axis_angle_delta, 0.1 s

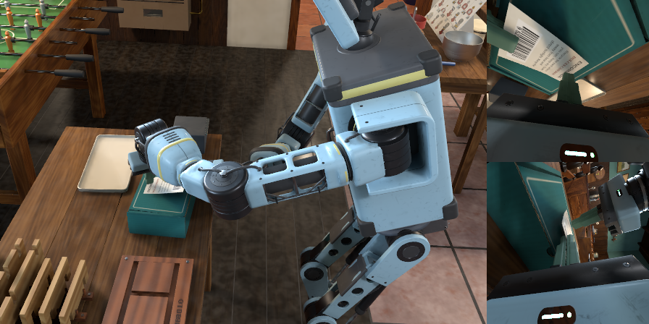R 498 7 96, 97 -6 -22, 22 -2 98, 0. L 597 -3 100, 15 -33 -93, 90 44 -1, 0. Base. Camera 348 1144 1002, -1 -81 -59, -100 -2 4

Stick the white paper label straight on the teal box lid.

right position: 0.0 0.0 0.0; gripper: 0.0
left position: 0.0 0.0 -0.9; rotation: -0.26 -0.96 -0.13 0.1
base: 0.0 0.0 0.0
